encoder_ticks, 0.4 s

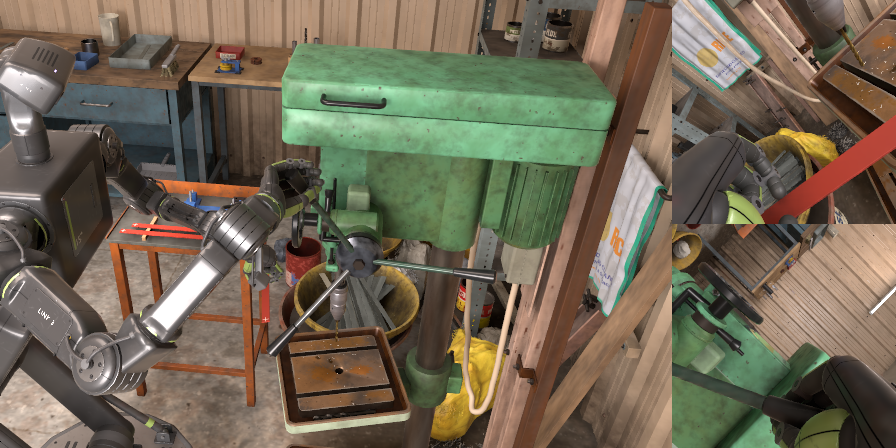R joints 74 38 -30 83 -65 66 49, 590 -134 1324, 81 58 1, -57 80 -16, 0, tips 17 53 119, 20 61 125, 5 46 122, -12 52 122, -28 52 109. L joints 4 40 -28 118 3 -70 50, 439 256 798, 11 7 -99, -98 -13 -12, 7, tips 18 -31 107, 18 -61 108, 6 -45 63, -10 -42 56, -22 -42 51. Torso joints 446. Base. Camera 634 -1088 1864, -1 84 -54, 100 4 4
2892,2480,1712,2988,1310,2793,2606,0,17,53,119,20,61,125,5,46,122,-12,52,122,-28,52,109,2091,2504,1726,3385,2077,1257,2611,7,18,-31,107,18,-61,108,6,-45,63,-10,-42,56,-22,-42,51,446,0,0,2048

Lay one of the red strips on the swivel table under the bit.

2888,2483,1715,2989,1313,2795,2602,0,20,73,106,20,43,118,5,42,120,-12,51,122,-27,52,109,2233,2377,1569,3275,2112,1275,2466,0,18,-36,104,19,-54,105,6,-45,63,-11,-42,56,-22,-42,51,447,0,0,2048
